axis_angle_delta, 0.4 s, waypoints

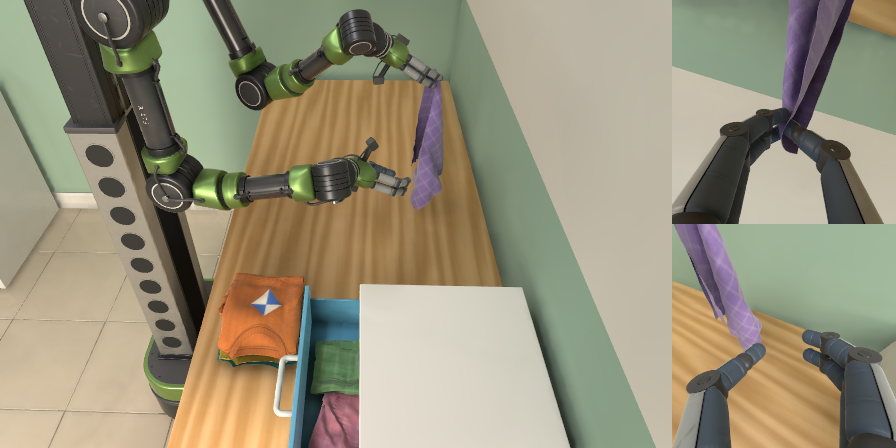R 572 -119 1024, 80 39 -45, 48 -87 10, 40, tips 0 -29 145, 12 28 146, -12 28 147. L 661 72 1182, 84 -8 -53, -3 98 -21, 0, tips 0 3 145, 12 -3 147, -12 -4 148. Base. Camera 470 -1089 1765, -3 74 -67, 100 3 -1

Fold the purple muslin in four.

right position: -1.1 2.5 -3.0; rotation: -0.11 -0.87 0.49 17.6; gripper: 4.0; thumb: 0.0 0.0 0.0; index: 0.0 0.0 0.0; middle: 0.0 0.0 0.0
left position: 0.8 -0.4 1.4; rotation: 0.95 0.24 -0.19 8.3; gripper: 0.1; thumb: 0.0 -2.4 -1.4; index: 0.0 1.8 -1.0; middle: 0.0 2.2 -1.2
